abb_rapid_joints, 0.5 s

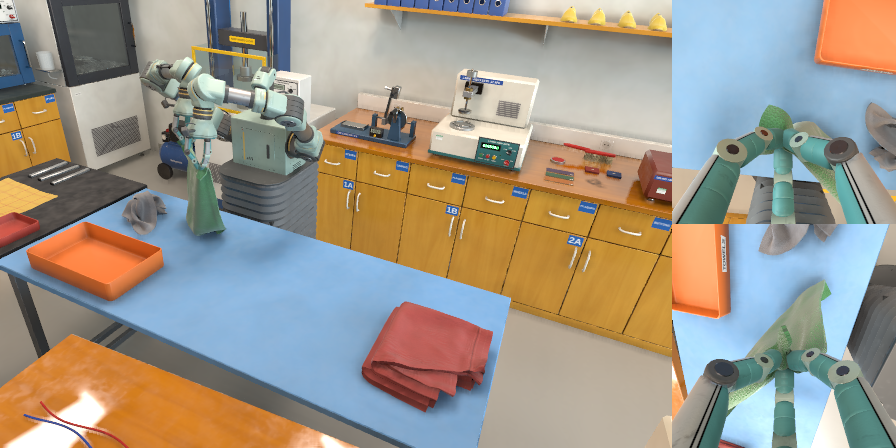R joints 136 23 -94 94 -98 119 54, 434 -78 354, 20 0 -98, -91 38 -18, 4, tips 0 -10 147, 8 6 146, -8 5 147. L joints 131 15 -105 66 -101 116 -42, 565 93 346, 22 1 -98, 60 -79 13, 0, tips 0 5 145, 4 -3 146, -12 -8 146. Torso joints 247. Base. Camera 1631 1059 940, -79 -35 -50, -44 90 5
T_ROB_R: MoveAbsJ [135.6,23.0,-94.1,94.4,-98.4,119.0,54.1], vmax, fine, tool0;
T_ROB_R: g_MoveTo 4.1;
T_ROB_R: Set_thumb [0.0,-10.3,147.0];
T_ROB_R: Set_index [8.5,6.1,146.2];
T_ROB_R: Set_middle [-7.8,5.2,147.1];
T_ROB_L: MoveAbsJ [130.8,14.8,-105.4,66.5,-101.3,115.9,-41.5], vmax, fine, tool0;
T_ROB_L: g_MoveTo 0.3;
T_ROB_L: Set_thumb [0.0,5.1,145.5];
T_ROB_L: Set_index [4.3,-2.9,146.1];
T_ROB_L: Set_middle [-11.8,-7.9,146.2];
Set_torso [246.6];
Set_base [0.0,0.0,0.0];

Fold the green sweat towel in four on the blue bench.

T_ROB_R: MoveAbsJ [142.3,19.3,-92.6,90.0,-97.8,123.4,60.0], vmax, fine, tool0;
T_ROB_R: g_MoveTo 43.5;
T_ROB_R: Set_thumb [0.0,23.5,121.8];
T_ROB_R: Set_index [-28.1,-16.0,109.1];
T_ROB_R: Set_middle [29.7,-17.5,107.7];
T_ROB_L: MoveAbsJ [136.1,13.1,-107.0,59.0,-101.3,117.9,-56.5], vmax, fine, tool0;
T_ROB_L: g_MoveTo 43.9;
T_ROB_L: Set_thumb [0.0,-25.3,121.8];
T_ROB_L: Set_index [-30.8,18.0,107.6];
T_ROB_L: Set_middle [25.0,14.4,110.8];
Set_base [0.0,0.1,0.0];
